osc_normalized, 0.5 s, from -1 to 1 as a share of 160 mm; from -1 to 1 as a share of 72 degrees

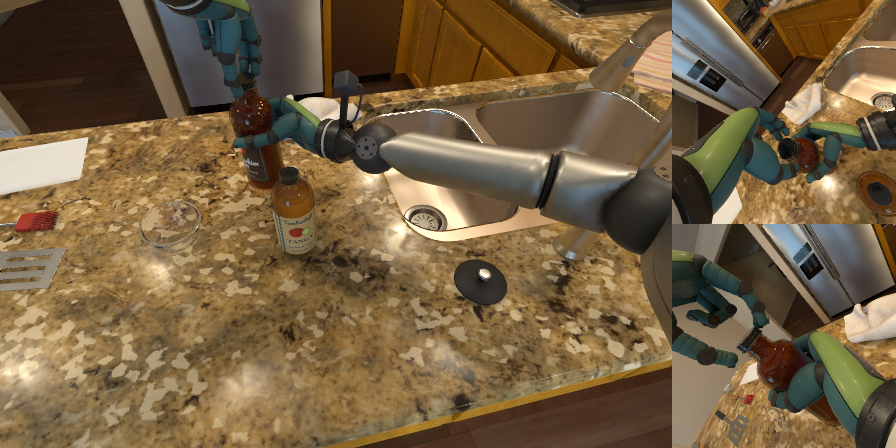R 619 135 167, -14 98 -15, 99 14 0, 45, tips 15 12 123, 20 72 125, 4 72 125, -13 76 121, -28 82 109. L 619 114 254, 1 -2 -100, -99 16 -1, 43, tips 15 -18 124, 24 -76 125, 6 -76 125, -10 -41 66, -22 -39 59. Head -2 50. Camera 127 -2 517, 64 -2 -77, -3 -100 0

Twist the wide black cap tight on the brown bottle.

[0.000, -0.001, 0.000, 0.000, 0.000, 0.000, 0.38, 0.000, 0.000, 0.000, 0.000, 0.000, 0.000, 0.000, 0.000, 0.000, 0.000, 0.000, 0.000, 0.000, 0.000, 0.000, 0.012, 0.009, -0.003, -0.007, 0.001, 0.731, 0.10, 0.000, 0.000, 0.000, 0.000, 0.000, 0.000, 0.000, 0.000, 0.000, 0.000, 0.000, 0.000, 0.000, 0.000, 0.000, 0.000, 0.000]
